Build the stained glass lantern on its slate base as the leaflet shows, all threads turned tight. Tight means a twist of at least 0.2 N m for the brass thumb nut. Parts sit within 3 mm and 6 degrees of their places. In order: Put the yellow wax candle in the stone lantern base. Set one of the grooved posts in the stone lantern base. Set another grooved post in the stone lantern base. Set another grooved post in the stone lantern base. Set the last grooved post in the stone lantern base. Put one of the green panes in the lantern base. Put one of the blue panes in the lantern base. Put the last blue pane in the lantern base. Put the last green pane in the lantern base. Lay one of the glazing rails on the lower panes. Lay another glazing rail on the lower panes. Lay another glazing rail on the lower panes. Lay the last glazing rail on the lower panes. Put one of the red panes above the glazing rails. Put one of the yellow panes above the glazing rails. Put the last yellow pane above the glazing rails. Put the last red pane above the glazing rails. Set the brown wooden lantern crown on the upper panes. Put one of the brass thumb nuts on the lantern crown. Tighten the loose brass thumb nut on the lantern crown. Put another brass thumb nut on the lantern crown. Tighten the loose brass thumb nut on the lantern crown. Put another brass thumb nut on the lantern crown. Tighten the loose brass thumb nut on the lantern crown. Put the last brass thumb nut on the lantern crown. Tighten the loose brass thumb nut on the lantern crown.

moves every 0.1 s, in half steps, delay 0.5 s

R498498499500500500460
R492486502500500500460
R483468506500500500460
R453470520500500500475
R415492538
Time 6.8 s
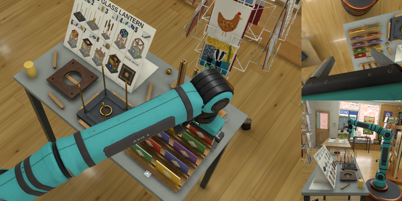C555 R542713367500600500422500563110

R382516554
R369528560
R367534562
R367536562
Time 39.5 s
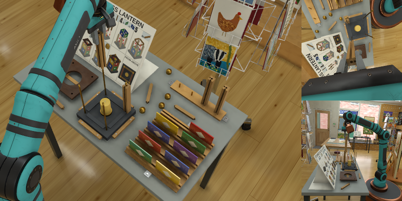C555 R465706453500600500436500423022

R499604496
R500590498
R500572498502500500500
R500552498
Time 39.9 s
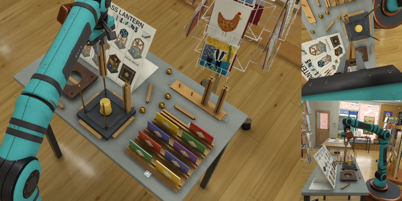C555 R465723453500600500436500423022

R500542498504500499500
R502532500
R502524500
hold
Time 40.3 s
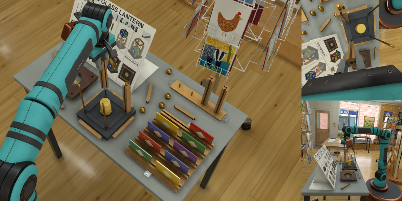C555 R465741453500600500436500423022

hold
R500498498
hold
hold
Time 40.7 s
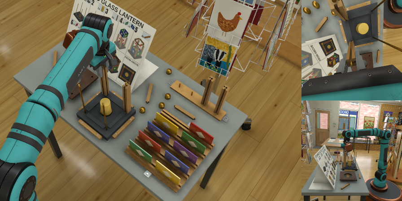C555 R465749453500600501436501423022

R500500500
R500502500
hold
hold
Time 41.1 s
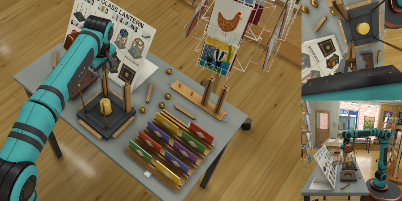C555 R465751453500600501436501423022

hold
hold
hold
R501500498502500501513
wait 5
R500474498
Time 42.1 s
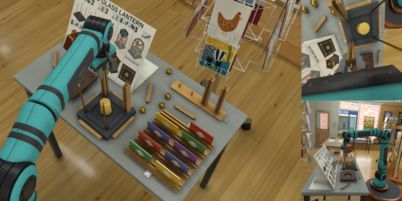C555 R465751453500600501436500423035

R500448498
R500410498500506500500
R505388495500516500500
R530382486500536498500
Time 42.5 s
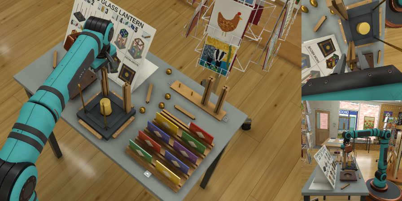C555 R466751453500600501436501423035

R559396473500554498500
R597440459500560500500
R624484451500558500503
R641514452498556500500
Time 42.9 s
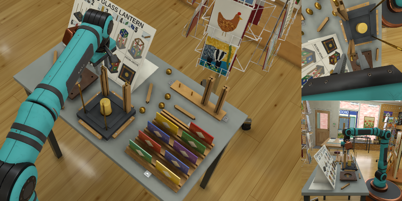C555 R466738453500600502433501426035

R646522457498556500500
R648522467500556500500
R650522473500556498500
R650520483500556498500
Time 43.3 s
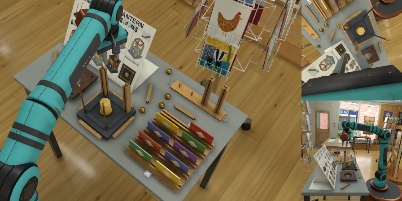C555 R480725448500600502412501452036

R651522493498554499500
R651520503500554498500
R651520512500554498500
R651518518500554498500
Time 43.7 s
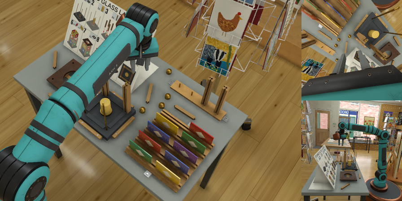C555 R507729441500600501401500486038

R650518522500554498500
R646520525500552498500
R636522524500550498500
R601532518500542500500
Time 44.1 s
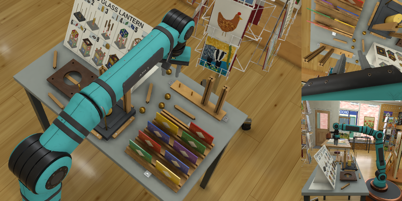C555 R534733441500600501402500520038

R560540510500534500500
R523530502500520498500
R506514500
hold
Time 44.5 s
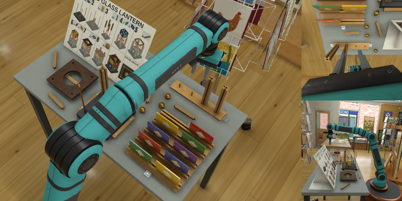C555 R561736446500600500414500551038

hold
hold
hold
R496498501
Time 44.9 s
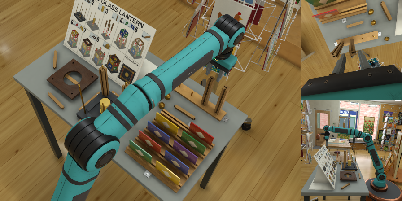C555 R569742447500600500423500564038

hold
R496498501
hold
hold
R498512499
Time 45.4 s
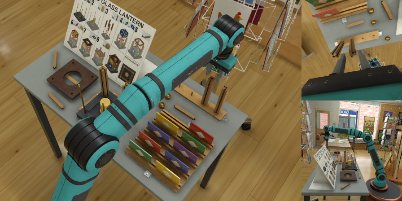C555 R569742447500600500423500564038

R496530499
R496546499
R496550501500498500500
R498542500
R498532499
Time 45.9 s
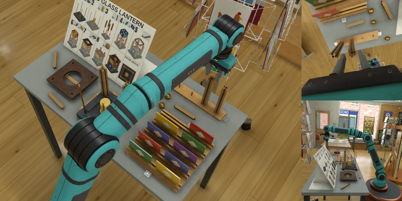C555 R569743447500600500423500564038

R498514499
hold
hold
R498498500500500500463
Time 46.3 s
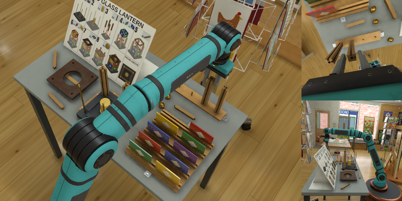C555 R569752448500600500423500563038

hold
hold
R498498499
hold
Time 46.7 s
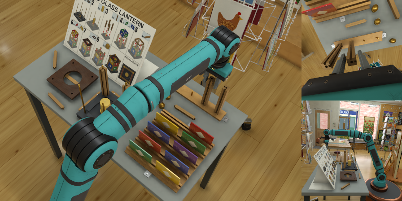C555 R569754447500600500423500563038

hold
R498476499
R498450499
R496412499
R493386498500502500500
R480370493500508500500
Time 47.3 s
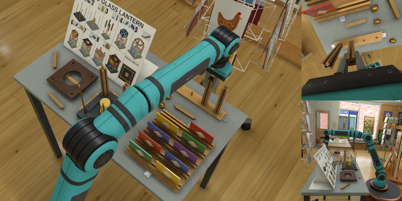C555 R569754448500600500423500563022

R461366485500516500500
R434374475500528500500
R414388468500536500500
R391414461500546500500
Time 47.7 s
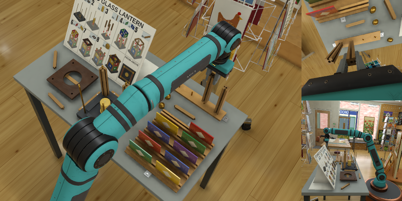C555 R568744448500600500423500563022

R378434456500552500500
R369452452500556500500
R366460451500556500500
R366468451500556500500
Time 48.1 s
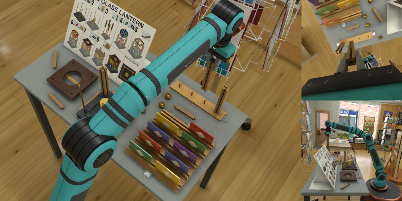C555 R561721445500600500431500573022

R366468451500558502500
R366468449500558502500
R364468450500558502500
R366468449500558500500
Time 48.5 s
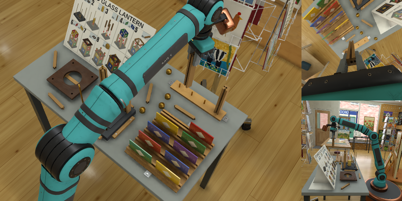C555 R539710437500600500459500591022

R366468451500558500500
R366468451498556500500
R366468451499556502500
R368472451500558502500
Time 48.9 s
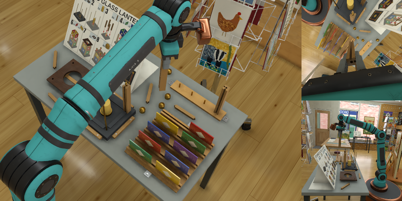C555 R514704428500600500494500600022

R379482454500556502500
R413506466500546502500
R452528483499532502500
R484530496
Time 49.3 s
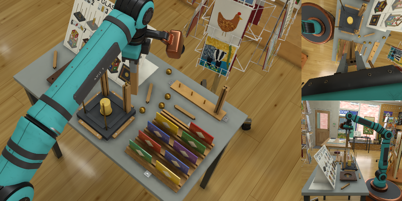C555 R490699419501600500531500595022

R496516499500506500500
hold
hold
hold
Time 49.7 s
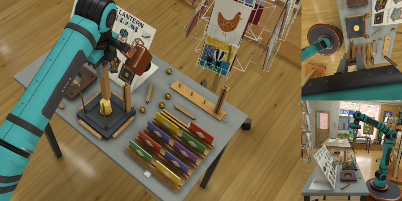C555 R470698412501600501560499580022

hold
hold
hold
R501496496
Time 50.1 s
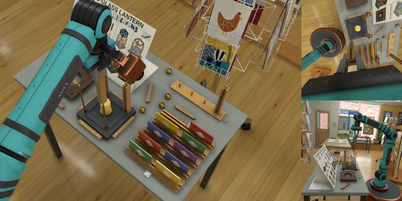C555 R469701412500600500564500577022

hold
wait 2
R498504500
R498510500
R500512498
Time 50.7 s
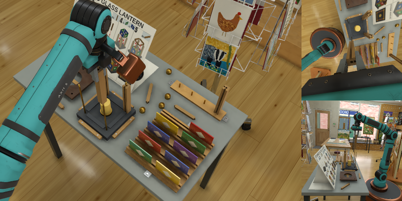C555 R469701412500600500564500577022

R499512496
R500508498
R500508498
hold
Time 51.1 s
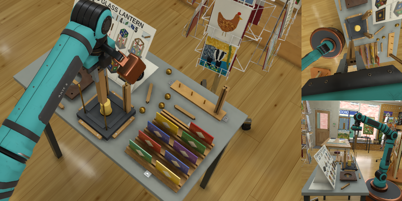C555 R469702412500600500564500577022

hold
hold
R498516499
R498538499
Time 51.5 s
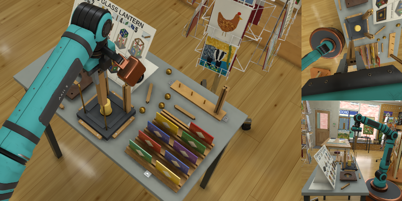C555 R469704412500600500564500577022

R500568498
R500588498
R500602498
R500606498500500500500
R500606498
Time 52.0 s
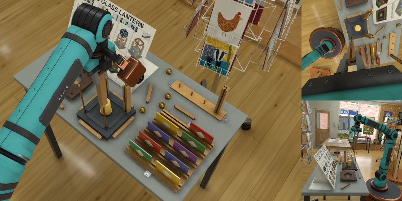C555 R469706412500600500564500577022

R500604498
R498590499
R499572496
R499554496498500499500
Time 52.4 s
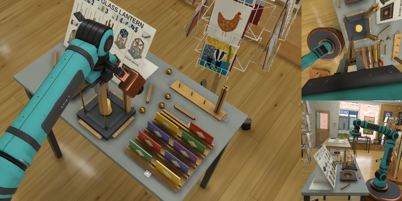C555 R469723412500600500564500577022

R499544496
R500532498
R499524496
R499512496
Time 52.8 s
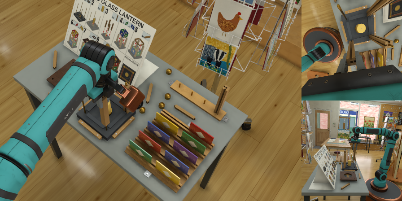C555 R469741412500600500564500577022

hold
hold
hold
R500500498498500500513
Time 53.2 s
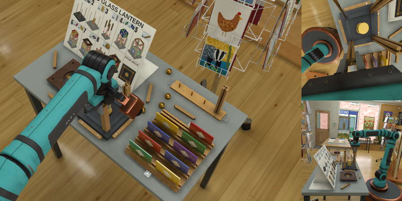C555 R469749412500600499564500577022

hold
hold
hold
hold
hold
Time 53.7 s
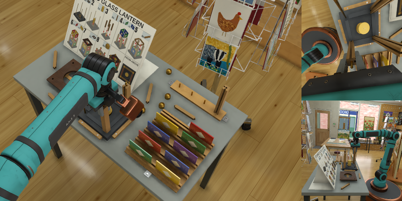C555 R469750411500600500564500577022

R500478498
R500452498
R500414498
R504390499
R531386499
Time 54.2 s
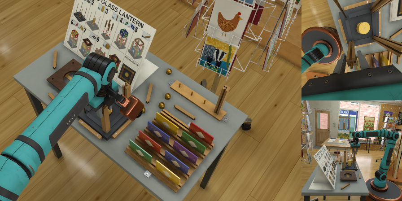C555 R469751411500600499564501577035

R564404499
R603446501
R629486503500500500503
R644514505
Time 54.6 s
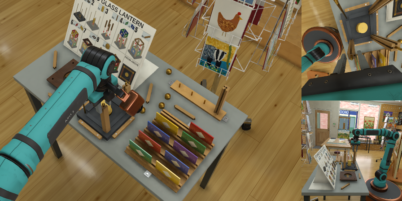C555 R470738411500600499564501577035

R646520509
R646520513
R643518520
R643518526
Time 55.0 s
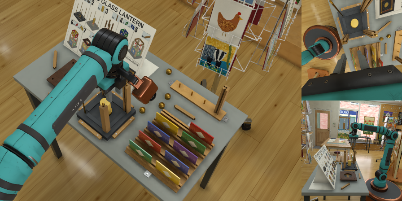C555 R485726412500600499564501577035

R642518531
R641516537501500498500
R640516541
R639514546
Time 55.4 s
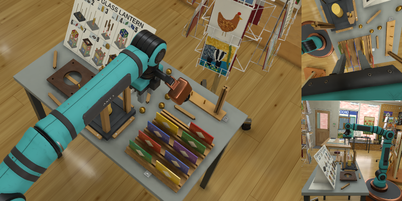C555 R512730414499600499564501577038

R638514548
R638514548
R636514549
R632514549502500500500
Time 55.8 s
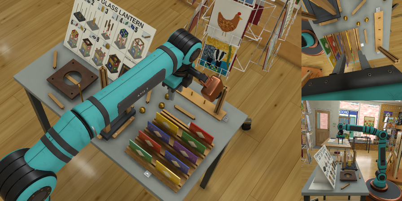C555 R537732421500600499564501577038

R621518546
R589528533
R552538518
R518526508
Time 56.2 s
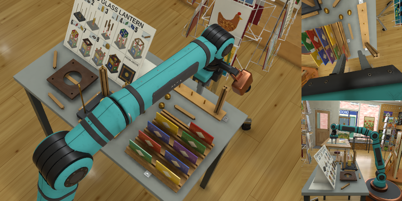C555 R563735430500600499564501577038

hold
R498500500
hold
hold
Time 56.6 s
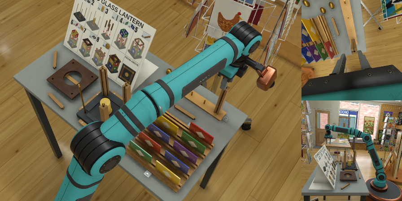C555 R581740436499600500564500577038

hold
hold
R496498501
hold
